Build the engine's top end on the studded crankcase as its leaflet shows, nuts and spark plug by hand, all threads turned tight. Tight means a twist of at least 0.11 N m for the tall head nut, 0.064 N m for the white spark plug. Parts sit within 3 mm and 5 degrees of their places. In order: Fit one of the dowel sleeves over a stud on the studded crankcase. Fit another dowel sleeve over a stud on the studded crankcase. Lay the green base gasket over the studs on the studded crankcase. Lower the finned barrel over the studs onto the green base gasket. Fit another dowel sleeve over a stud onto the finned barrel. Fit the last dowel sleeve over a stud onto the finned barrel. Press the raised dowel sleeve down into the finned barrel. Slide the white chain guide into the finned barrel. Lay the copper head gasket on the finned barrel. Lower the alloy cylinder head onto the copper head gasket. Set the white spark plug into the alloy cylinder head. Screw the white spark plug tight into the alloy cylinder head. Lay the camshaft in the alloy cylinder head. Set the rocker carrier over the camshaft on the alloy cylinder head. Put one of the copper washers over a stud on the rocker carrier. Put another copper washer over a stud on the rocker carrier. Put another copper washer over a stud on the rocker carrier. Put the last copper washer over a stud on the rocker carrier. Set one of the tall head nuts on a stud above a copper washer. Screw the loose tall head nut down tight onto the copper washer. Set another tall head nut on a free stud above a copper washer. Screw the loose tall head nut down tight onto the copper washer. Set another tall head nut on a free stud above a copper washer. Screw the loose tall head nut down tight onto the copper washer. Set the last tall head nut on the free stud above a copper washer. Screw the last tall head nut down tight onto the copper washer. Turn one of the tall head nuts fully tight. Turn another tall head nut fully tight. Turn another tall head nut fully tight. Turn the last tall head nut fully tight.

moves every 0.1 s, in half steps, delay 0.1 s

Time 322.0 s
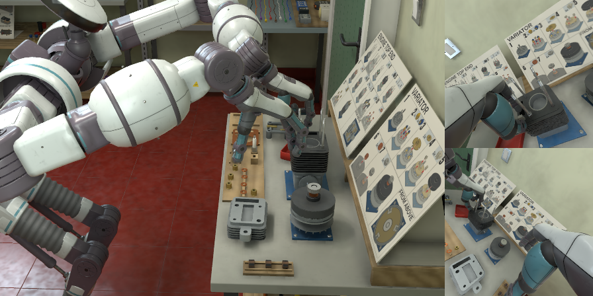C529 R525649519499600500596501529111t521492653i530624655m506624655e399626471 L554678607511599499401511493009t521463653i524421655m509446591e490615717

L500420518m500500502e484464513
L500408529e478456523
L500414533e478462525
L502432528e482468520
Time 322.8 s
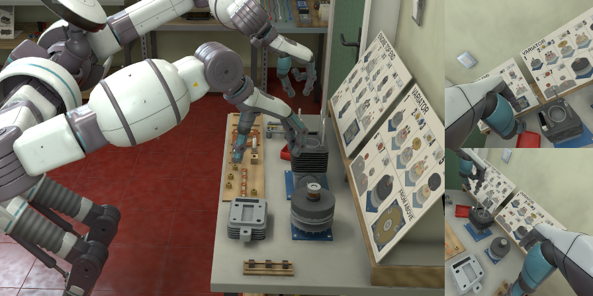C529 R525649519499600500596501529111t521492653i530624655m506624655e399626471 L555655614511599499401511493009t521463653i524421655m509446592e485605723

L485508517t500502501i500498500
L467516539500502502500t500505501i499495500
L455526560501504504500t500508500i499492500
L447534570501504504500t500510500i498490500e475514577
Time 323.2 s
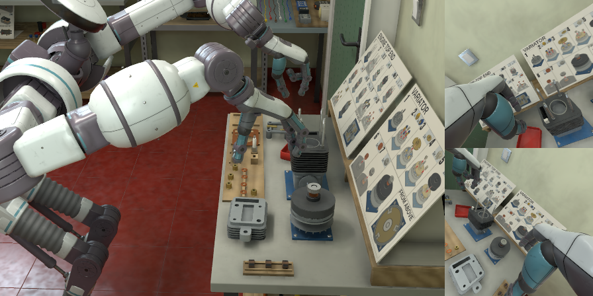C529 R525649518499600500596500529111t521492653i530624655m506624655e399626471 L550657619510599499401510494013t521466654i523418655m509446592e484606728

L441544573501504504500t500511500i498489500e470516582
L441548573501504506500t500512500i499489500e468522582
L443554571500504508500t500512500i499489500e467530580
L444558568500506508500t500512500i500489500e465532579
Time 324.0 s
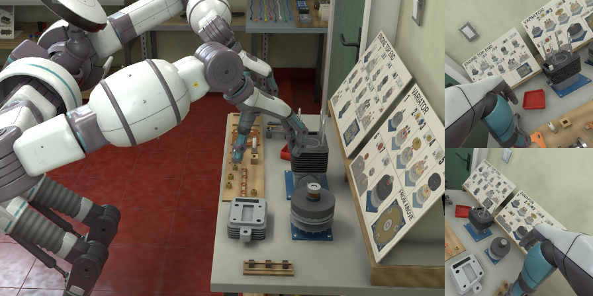C529 R525649519499600500596500529111t521492653i530624655m506624655e399626471 L525683651504600499400504501051t521491654i521394654m509446592e469620764

L469588539501504506500i500499500e480544541
L477590529501504506500e488544529
L487576517e497540515
L494560509500502502500e500528508
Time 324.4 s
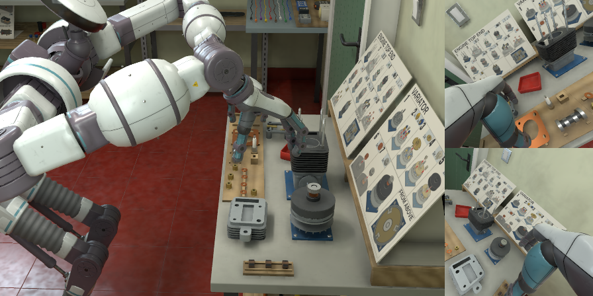C529 R525649519499600500596500529111t521492653i530624655m506624655e399626471 L520700657500600500400501505052t521491654i521393654m509446592e466628770

L499532504e499514506
L498510500
hold
hold
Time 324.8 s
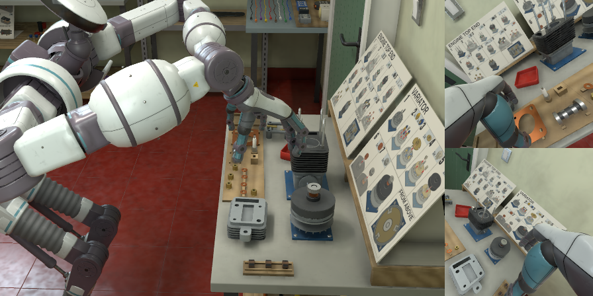C529 R525649519499600500596501529111t521492653i530624655m506624655e399627471 L519705658500600500400500505052t521491654i521393654m509446592e466632771

L502520502498500502500
L503540504
L500544502
L500534500e504512499
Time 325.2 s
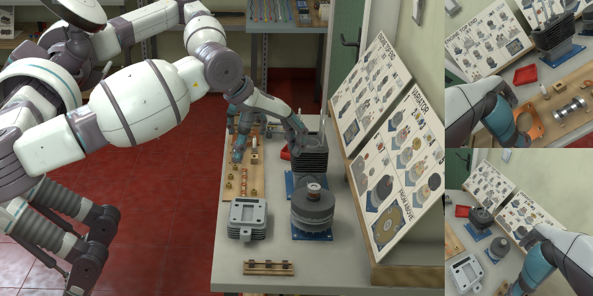C529 R525649519499600500596501529111t521492653i530624655m506624655e399627471 L519711658499600499400499505052t521491654i521393654m509446592e466634772

L500520500
hold
hold
hold
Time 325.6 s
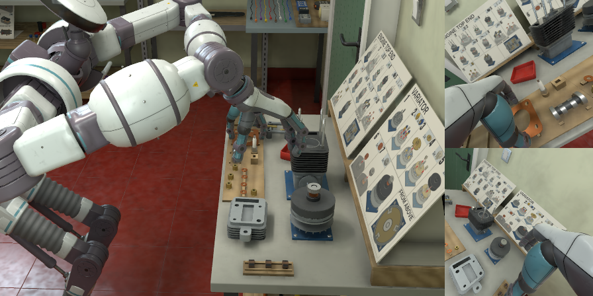C529 R525649519499600500596500529111t521492653i530624655m506624655e399626471 L519714658499600499400499505052t521491654i521393654m509446592e467636771

Li500502500
Lt500496500i500506500
hold
Li500506500
Lt500496500i500505500
Li500505500
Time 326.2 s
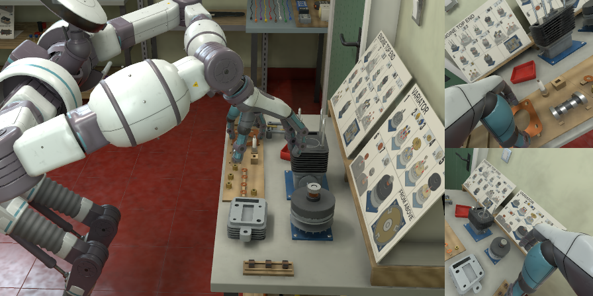C529 R525649519499600500596500529111t521492653i530624655m506624655e399626471 L519714658499600499400499505046t521489653i521399654m509446592e467636771

Lt500496500i500505500
Lt500496500i500505500
Lt501496500i501505500
Lt501500500i501505500
Lt500499500i500501500
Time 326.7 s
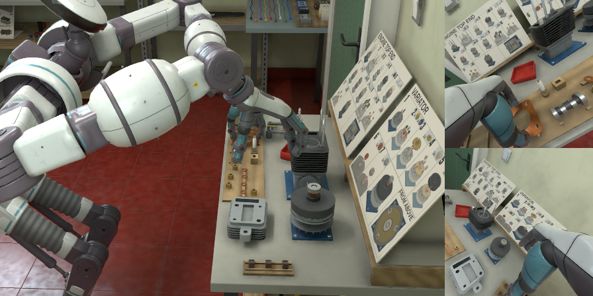C529 R525649519499600500596500529111t521492653i530624655m506624655e399626471 L519714658499600499400499505041t521487653i521404655m509446592e467636771

Lt501495500i501505500m500500499
Lt501490499i501509499m500500496
Lt501487499i502512499
Lm500500496
Lm500500496
Lm500500496
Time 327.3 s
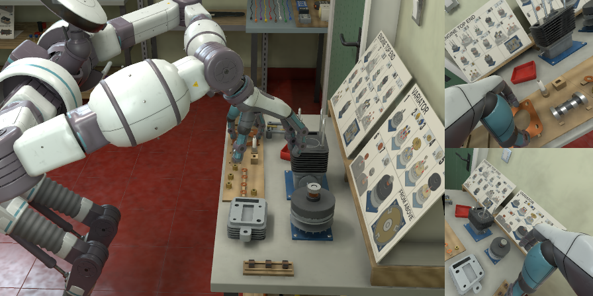C529 R525649519499600500596500529111t521492653i530624655m506624655e399626471 L519714658499600499400499505041t521486653i522404655m509446588e466636771

Lm500500496
hold
L500502500m500500496
L500494500
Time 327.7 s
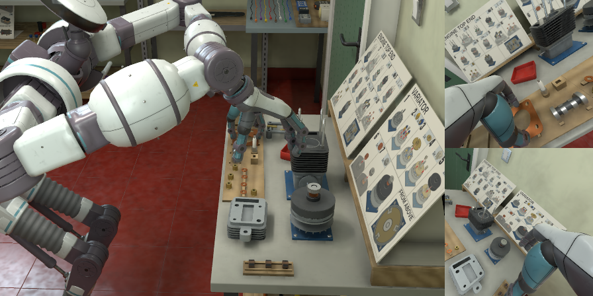C529 R525649519499600500596500529111t521492653i530624655m506624655e399626471 L519714658499600499400499505041t521486653i522404655m509446583e467636771

L500482500
L500468498i501512498m500499498
L500456498
L502438498e492466502
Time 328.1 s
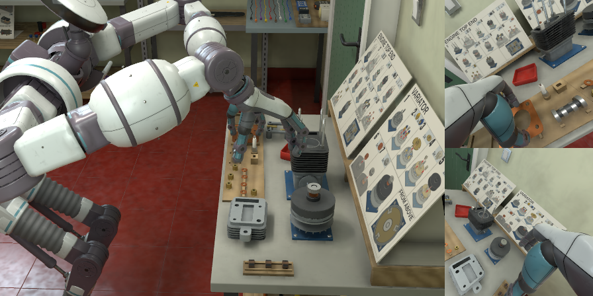C529 R525649519499600500596501529111t521492653i530624655m506624655e399626471 L519709658499600499400499505042t521486653i522404655m509445580e466635772

L504420497e491456498
L505406493e491452498
L506396489e494448491
L509394484e497448486
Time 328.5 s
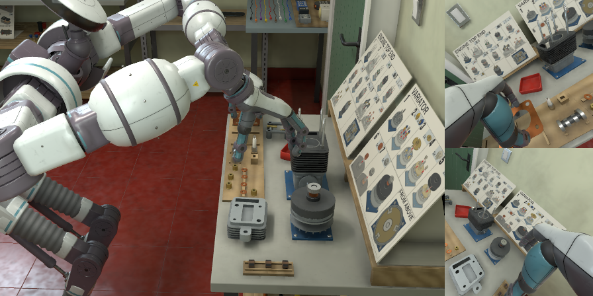C529 R525649519499600500596501529111t521492653i530624655m506624655e399626471 L520691657499600499400499505042t521486653i522404655m509445579e464626771

L514394479e503448475
L519398472e507448472
L522398467e513456465
L526404458e530480455
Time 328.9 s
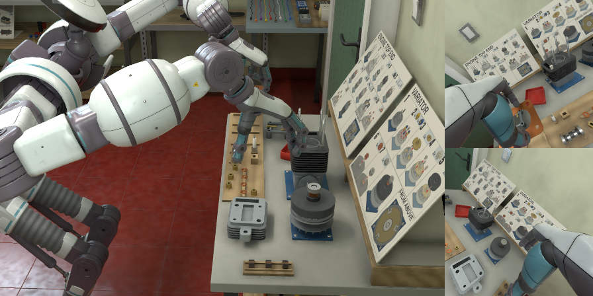C529 R525649519499600500596501529111t521492653i530624655m506624655e399626471 L524668652499600499400499505042t521486653i522404655m509445579e464615767

L533410450
L539420443
L542426434
L546440425
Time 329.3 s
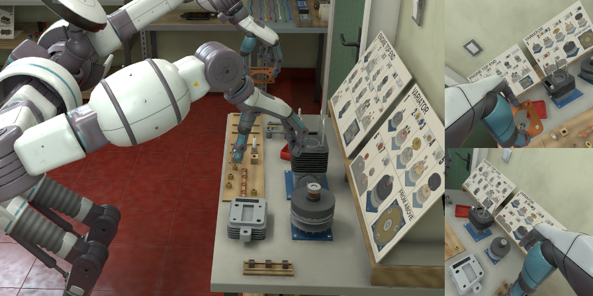C529 R525649519499600500596501529111t521492653i530624655m506624655e399626471 L532648639499600499400499505042t521486653i522404655m509445579e473607751

L551450420e535470413
L554466416e533472410
L558480413e532482408
L557494411e534494405
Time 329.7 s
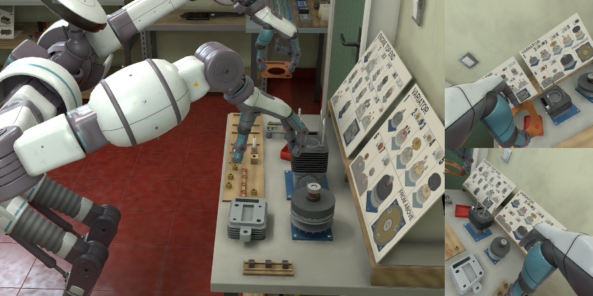C529 R525649519499600500596501529111t521492653i530624655m506624655e399626471 L542640623498600499400498505042t521486653i522404655m509445579e479603736

L559506410e532500406
L559520410e530508406
L556532415e527516411
L548544425e523524424
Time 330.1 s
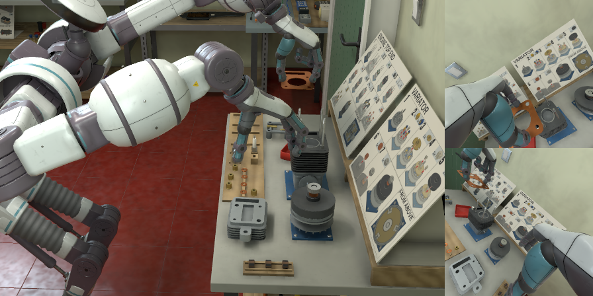C529 R525649519499600500596501529111t521492653i530624655m506624655e399626471 L556643602498600499400498505042t521486653i522404655m509445579e487603710

L541548439e520528439
L527550460e515526462
L516542478e509520484
L507524494e504512499
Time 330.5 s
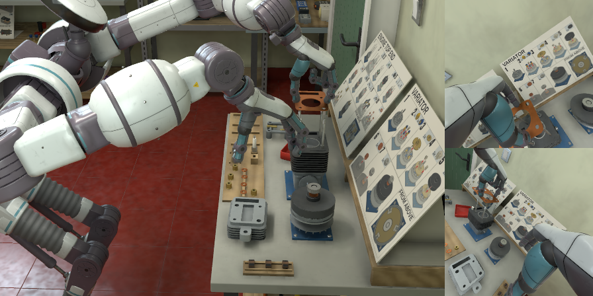C529 R525649518499600500596501529111t521492653i530624655m506624655e399626471 L562652592498600499400498505042t521486653i522404655m509445579e490607701

L502508500
hold
hold
hold
